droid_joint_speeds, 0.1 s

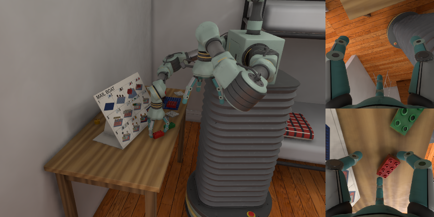R joints 71 4 -99 77 98 -93 -22, 484 32 26, 3 -4 -100, -60 80 -5, 89, tips 0 -53 147, 45 26 147, -46 26 147. L joints 86 63 -55 140 -124 145 -67, 300 287 343, 0 0 -100, 0 -100 0, 142, tips 0 82 147, 71 -41 147, -71 -41 147. Torso joints 340. Base. Camera 482 1143 714, -3 -90 -44, -100 2 2

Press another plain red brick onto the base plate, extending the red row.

[0.00, 0.00, 0.00, 0.00, 0.00, 0.00, 0.00, 0.45, 0.000, 0.061, 0.000, -0.051, -0.031, 0.000, 0.052, -0.031, 0.000, 0.00, 0.00, 0.00, 0.00, 0.00, 0.00, 0.00, 0.00, 0.000, 0.000, 0.000, 0.000, 0.000, 0.000, 0.000, 0.000, 0.000, 0.000, 0.000, 0.000, 0.00]
